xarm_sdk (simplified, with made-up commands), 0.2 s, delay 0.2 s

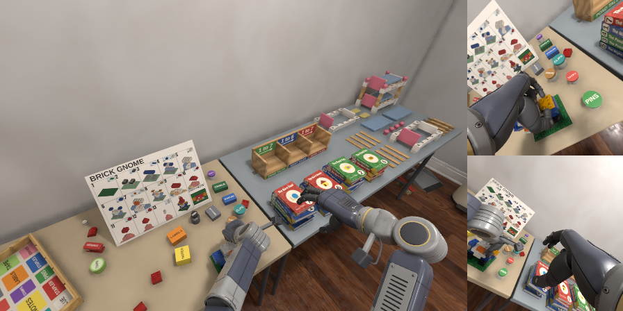R 440 -280 334, 39 19 -90, 81 40 43, 75, tips 15 2 124, 24 91 125, 6 92 125, -10 40 66, -21 39 59. L 528 -104 88, 0 -8 -100, -93 -36 3, 17, tips 16 -24 108, 17 -65 109, 6 -45 63, -10 -43 56, -22 -42 51. Base. Camera 117 -15 852, 75 -12 -65, -15 -99 0
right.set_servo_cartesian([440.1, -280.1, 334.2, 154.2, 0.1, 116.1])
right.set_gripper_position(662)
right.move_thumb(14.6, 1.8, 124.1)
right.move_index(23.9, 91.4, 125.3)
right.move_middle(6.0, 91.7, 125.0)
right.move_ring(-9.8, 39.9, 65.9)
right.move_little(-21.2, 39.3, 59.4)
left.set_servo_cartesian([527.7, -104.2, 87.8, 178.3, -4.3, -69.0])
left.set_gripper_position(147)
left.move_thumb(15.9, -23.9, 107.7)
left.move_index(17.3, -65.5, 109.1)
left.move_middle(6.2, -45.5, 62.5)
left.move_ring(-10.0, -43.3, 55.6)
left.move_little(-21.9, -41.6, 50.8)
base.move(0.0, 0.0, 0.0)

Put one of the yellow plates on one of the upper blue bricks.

right.set_servo_cartesian([439.5, -279.9, 334.3, 154.2, 0.1, 116.1])
right.set_gripper_position(659)
right.move_thumb(14.5, 2.0, 124.1)
right.move_index(23.9, 91.8, 125.2)
right.move_middle(6.0, 92.3, 124.9)
right.move_ring(-9.8, 39.9, 65.7)
right.move_little(-20.9, 39.3, 59.1)
left.set_servo_cartesian([526.9, -102.9, 83.9, 178.3, -4.3, -69.0])
left.set_gripper_position(12)
left.move_thumb(14.7, -29.0, 104.2)
left.move_index(19.2, -53.8, 103.4)
left.move_middle(6.2, -45.1, 62.9)
left.move_ring(-10.3, -42.7, 55.7)
left.move_little(-21.3, -41.1, 51.2)
